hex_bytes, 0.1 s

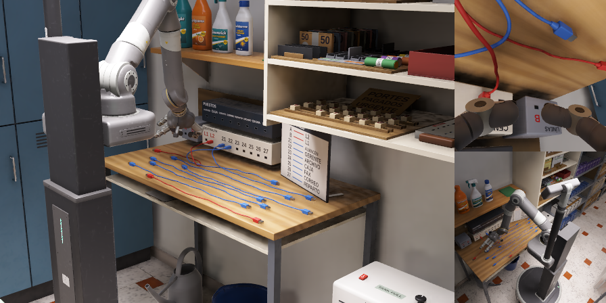R -178 635 2483, 9 73 67, -97 -9 23, 22, tips 0 -24 158, 30 123 158, 0 22 160, -30 124 157. Camera 1544, 0 27 96, 100 0 0

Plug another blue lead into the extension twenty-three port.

82683C7E476583E74CDA2800800800800800800800800800800800800
